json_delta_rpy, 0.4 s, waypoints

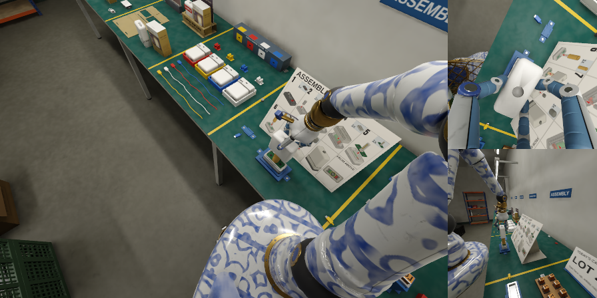R 411 136 193, 7 23 -97, 91 -42 -4, 45, tips 0 -36 147, 22 17 144, -22 17 145. Base. Camera -2 180 788, 42 21 -88, 44 -90 0

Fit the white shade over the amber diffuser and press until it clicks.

{"arm": {"position": {"x": -0.6, "y": 0.2, "z": -26.2}, "rotation": {"roll": 0.0, "pitch": 1.1, "yaw": 0.5}, "grip": 0.21, "thumb": {"thumb_x": 0.0, "thumb_y": 15.4, "thumb_z": -4.3}, "index": {"index_x": -8.6, "index_y": -9.2, "index_z": -4.0}, "middle": {"middle_x": 8.6, "middle_y": -9.2, "middle_z": -4.0}}, "base": {"forward": 0.2, "left": 0.0, "turn_left": 0.0}}
